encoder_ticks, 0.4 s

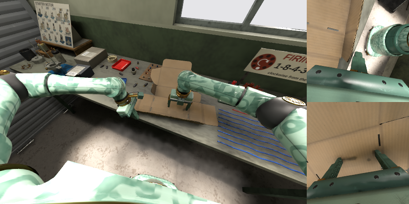R joints 82 14 -91 75 103 -96 93, 535 -49 15, 4 0 -100, -2 -100 0, 96. L joints 85 54 -99 116 105 -69 -11, 407 166 30, -5 -35 -94, -100 1 5, 0. Torso joints 301. Base. Camera 153 16 510, 61 13 -78, 22 -98 0
2985,2205,1014,2904,3217,951,3108,96,3010,2659,921,3363,3245,1261,1920,0,301,0,0,2048

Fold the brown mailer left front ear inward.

2973,2199,1010,2893,3206,959,3098,96,3049,2590,946,3245,3308,1214,1881,0,301,0,0,2048
